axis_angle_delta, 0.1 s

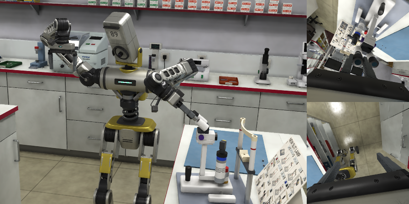R 301 -269 483, 0 0 -100, 0 -100 0, 110. L 531 386 375, -12 76 -64, -94 -29 -17, 29. Base. Camera 1999 473 846, -95 -16 -28, -18 98 4

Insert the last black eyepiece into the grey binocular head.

right position: 0.0 0.0 0.0
left position: 0.0 0.1 -0.2; rotation: 0.79 0.60 -0.09 0.2; gripper: 0.0
base: 0.0 0.0 0.0
